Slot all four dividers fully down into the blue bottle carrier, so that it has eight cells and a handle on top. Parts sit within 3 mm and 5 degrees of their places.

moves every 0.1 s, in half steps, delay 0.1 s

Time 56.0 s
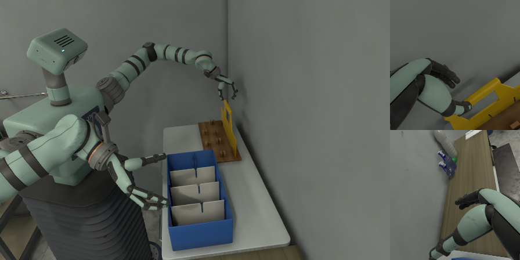C531 R477588351593528523507549413081t513490603i518589604m503590605e376584322 L530623526502598480400500490037t513486604i518436605m504436605e440574568

hold
hold
L496496496
L496496494
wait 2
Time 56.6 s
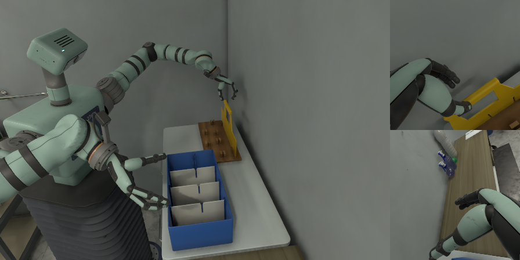C531 R477588351593528523507549413081t513490603i518589604m503590605e376584322 L530623526502598480400500490037t513486604i518436605m504436605e440574568

L498498500
hold
L498510500t500494500i500505500m500505500
L498540500498500500500
L498554500m500505500
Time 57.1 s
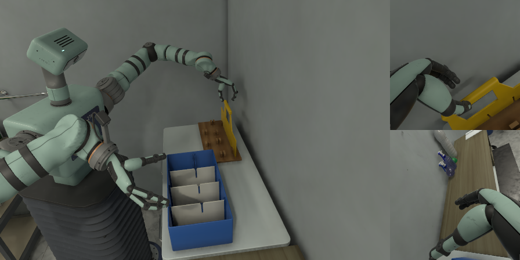C531 R477588351593528523507549413081t513490603i518589604m503590605e376584322 L530626526502598480400500490033t513483604i518438605m504438605e440574568

L498546500t500496500i500504500m500505500
L496530500t500496500i500504500m500505500
L496512500i500504500m500505500
Lt500496500i500505500m500505500
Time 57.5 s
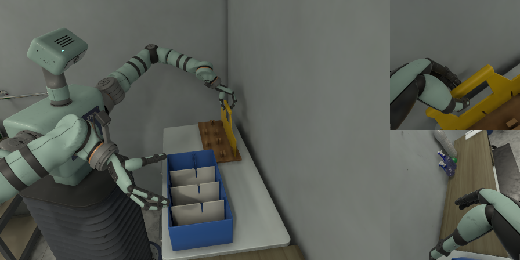C531 R477588351593528523507549413081t513490603i518589604m503590605e376584322 L530635526502598479400500490022t513478604i518443605m504444605e441576568

Lt500496500i500504500m500505500
Li500505500m500505500
Lt499496500i500505500m500505500
Lt499496500i500505500m500506500
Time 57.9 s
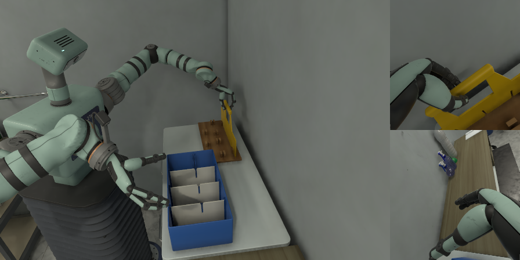C531 R477588351593528523507549413081t513490603i518589604m503590605e376584322 L530635526502598479400500490013t513475604i518448605m504449606e441576568

Lt500501500i500505500m500500499
Lt500497499i500501499m500502499
Lt501491497i500503498m500503498
L498492500t501485495i499505497m500505498
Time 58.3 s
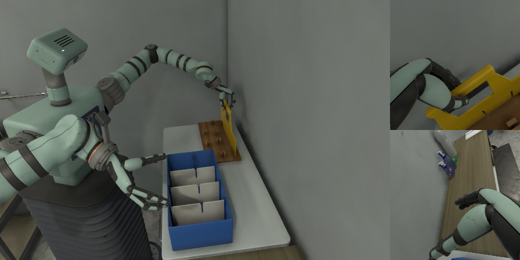C531 R477588351593528523507549413081t513490603i518589604m503590605e376584322 L530635526502598479400500490011t513475605i518451605m504451605e441576568

L498480500t501485495i499508497m500505498
L498468500t501486496m500506498
L496458500
L496458500
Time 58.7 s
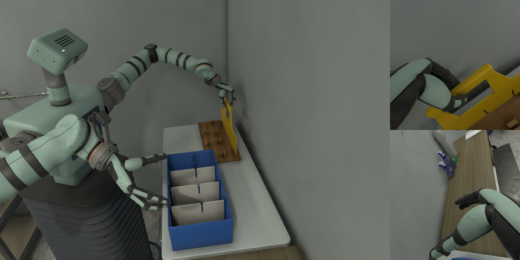C531 R477588351593528523507549413081t513490603i518589604m503590605e376584322 L530631526502598479400500491009t513473604i517451605m504451606e441576568

Lm500506497
L498492500
hold
hold
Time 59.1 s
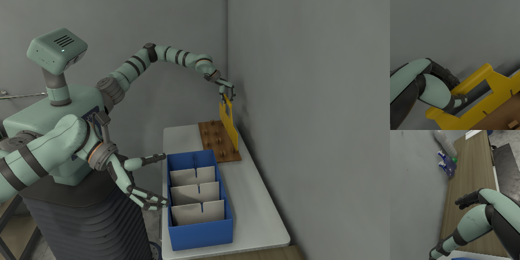C531 R477588351593528523507549413081t513490603i518589604m503590605e376584322 L530627526502598479400500490009t513473604i517451605m503451605e440575568

L496470494
L491444484
L480432459e501478490
L470434431498502500500
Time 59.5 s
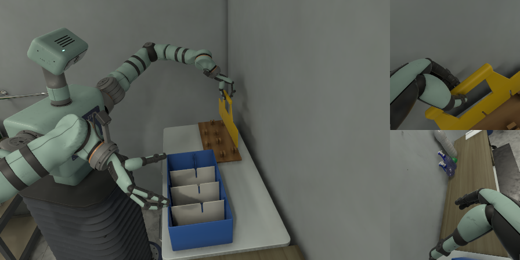C531 R477588351593528523507548413081t513490603i518589604m503590605e376584322 L529620523502598479400500490009t513473604i517451605m503451605e440574568

L466446416
L463458410
L463466406500502500500
L463472404
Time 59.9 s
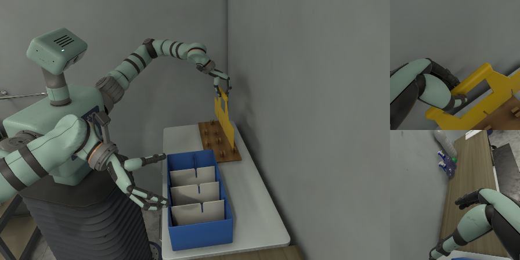C531 R477588351593528523507549413081t513490603i518589604m503590605e376584322 L522609505502598478400500491009t513473604i517451605m503452605e442569565

L463474404498502500500e528470458
L463478404
L461480404
L463482402
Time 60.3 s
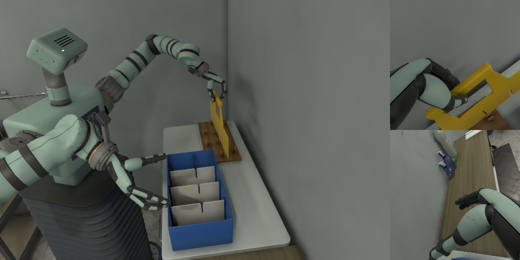C531 R477588351593528523507549413081t513490603i518589604m503590605e376584322 L514605483502598478400500492009t513473604i517451605m503452605e448563556

L463486402
L463490402498502500500
L465490404
L465492404t500487496
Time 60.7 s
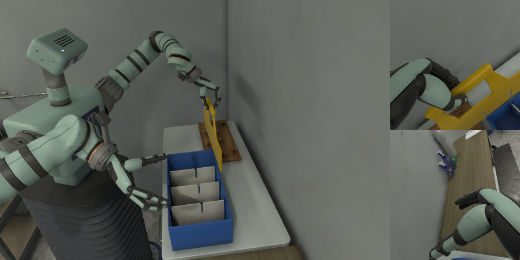C531 R477589351593528523507549413081t513490603i518589604m503590605e376584322 L507603461502597478400500493009t513473604i517451605m503452605e455558542

L463494404e520476415
L463496402
L463498402
L465502406
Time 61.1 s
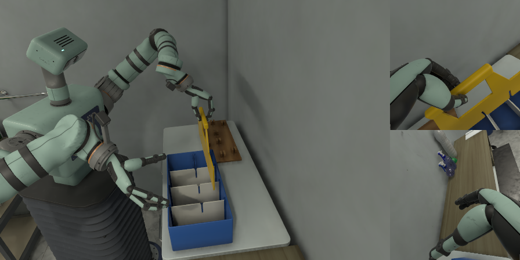C531 R477588351593528523507549413081t513490603i518589604m503590605e376583322 L499603439502597478400500493009t513473604i517451605m503452605e460552523

L470504419
L475506437
L482506459
L489506479
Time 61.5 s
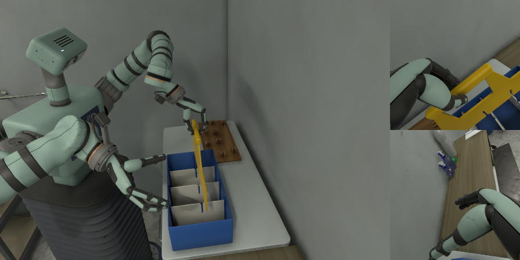C531 R477589351593528523507549413081t513490603i518589604m503590605e376583322 L494605422501597478400500493009t513473604i517451605m503452605e461551506

L494502492
hold
hold
L498496504498500500500
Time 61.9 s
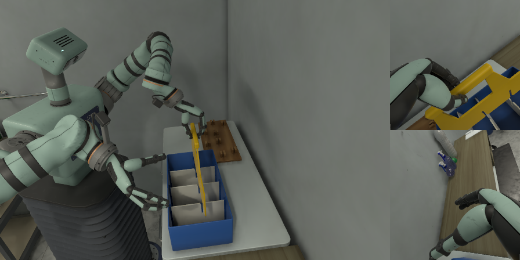C531 R477588351593528523507549413081t513490603i518589604m503590605e376583322 L493606420502597477400500493009t513473604i517451605m503452605e461552502

hold
L498498504
L500510506496502498500t499487496i500507498
L500524508494502498500
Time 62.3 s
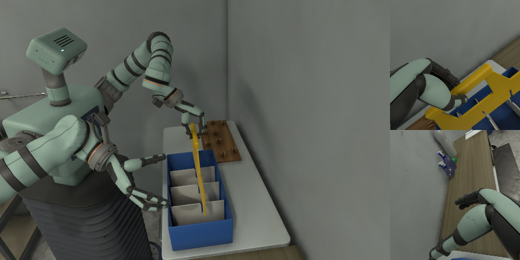C531 R477589351593528523507549413081t513490603i518589604m503590605e376583322 L493606420502597476400500493009t513473604i517451605m503452605e461552503

L499524512496502500500
L497520512
L498516504502500500500
L498514496506500500500
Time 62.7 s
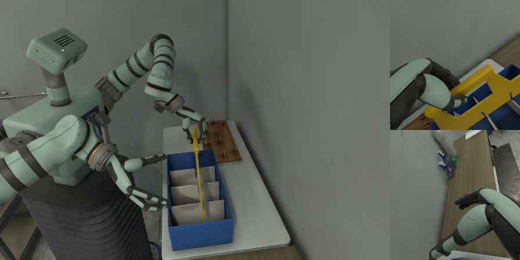C531 R477589351593528523507549413081t513490603i518589604m503590605e376583322 L493611421502597474400500495009t513473604i517451605m503451605e463555505

L498512496506500500500
L500508502
L502508502502500502500
hold
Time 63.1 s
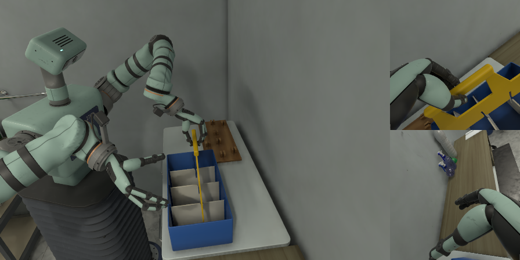C531 R477588351593528523507549413081t513490603i518589604m503590605e376583322 L493613420502597477400501495009t512473604i517451605m503451605e463555503

hold
hold
L498490502
L498474502500498500500
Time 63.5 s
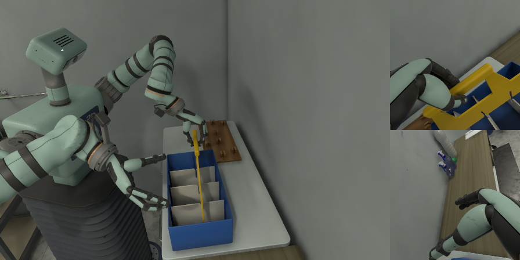C531 R477589351593528523507549413081t513490603i518589604m503590605e376584322 L493613420501597477400500495009t512473604i517451605m503451605e464555502

L496468504496496500500
L496470506492492500500
L496480506
hold
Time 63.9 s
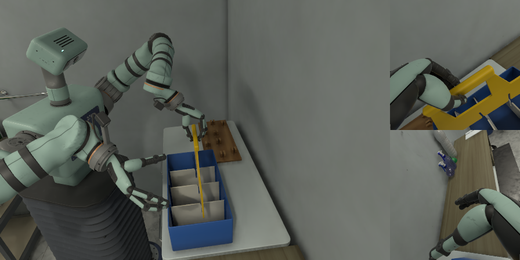C531 R477589351593528523507549413081t513490603i518589604m503590605e376583322 L493608420502597474400499491009t512473604i517451605m503451605e462553503

hold
hold
hold
hold
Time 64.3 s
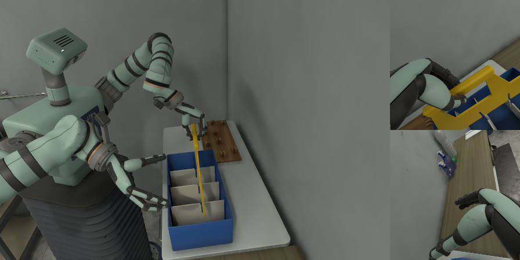C531 R477589351593528523507549413081t513490603i518589604m503590605e376583322 L493607420502597474400499491009t511473604i517451605m503451605e462553503

L498496506
hold
hold
L498496504t502487496
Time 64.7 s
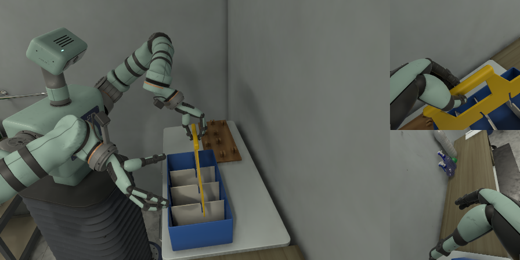C531 R477588351593528523507549413081t513490603i518589604m503590605e376583322 L493607420502597474400499491009t511473604i517451605m503451605e462553504

hold
L498496504498500500500
L498490504494498500500
L496486504490496501500
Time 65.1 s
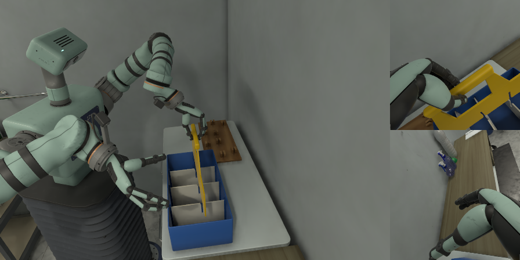C531 R477589351593528523507549413081t513490603i518589604m503590605e376583322 L493607420502596473400499490009t512473604i517451605m503451605e462553504

hold
hold
hold
L500510502500502498500
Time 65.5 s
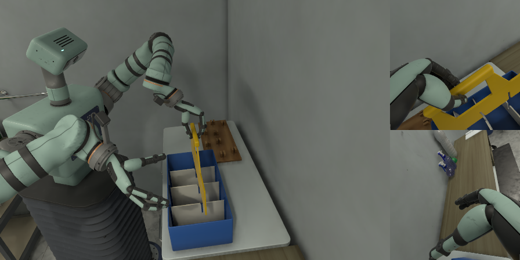C531 R477588351593528523507549413081t513490603i518589604m503590605e376583322 L493606420502595469401499489009t512473604i517451605m503451605e462553506

L500524502502504498500
L498526508
L497520510
L498516504502502500500
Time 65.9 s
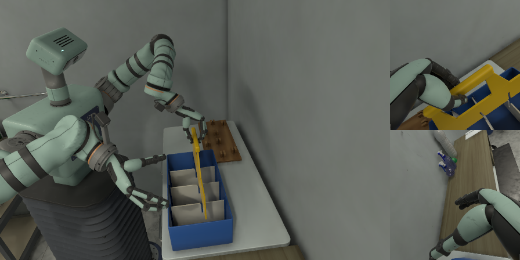C531 R477589351593528523507549413081t513490603i518589604m503590605e376583322 L493611421502596470400500491009t512473604i517451605m503451605e463555505

L498514496506500500500
L498508494
L500502496502500500500
hold
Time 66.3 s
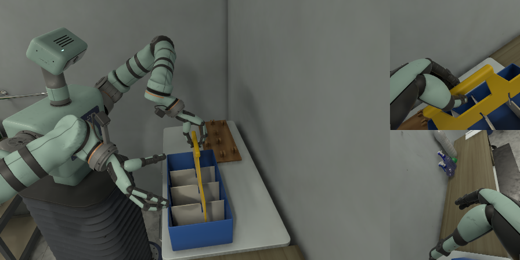C531 R477589351593528523507549413081t513490603i518589604m503590605e376583322 L493614420502596473400500491009t512473604i517451605m503451605e464556503

hold
hold
hold
L496506502
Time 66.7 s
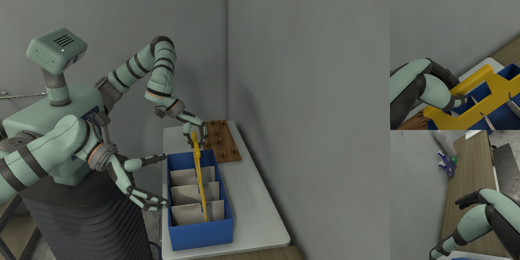C531 R477588351593528523507549413081t513490603i518589604m503590605e376583322 L493614420502596473400500491009t512473604i517451605m503451605e464556503

L496518502502500500500
L496534502
L498544502
L498548504
